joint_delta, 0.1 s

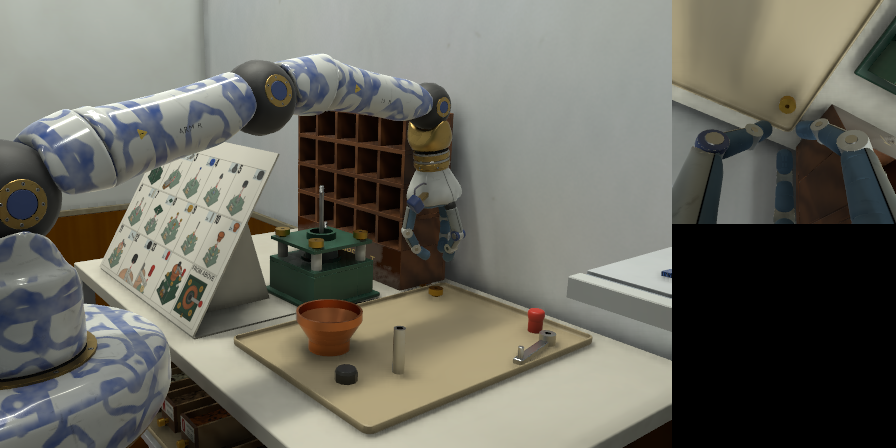R joints -11 69 -16 32 15 70 -84, 751 81 907, 18 1 -98, 5 100 2, 29, tips 0 -23 147, 20 11 146, -19 12 147. Torso joints 526. Base. Camera -52 -717 1219, 57 79 -23, 81 -59 1

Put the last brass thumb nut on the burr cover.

R500506501500501496500501t500500500i501500501m500500500 B500500500
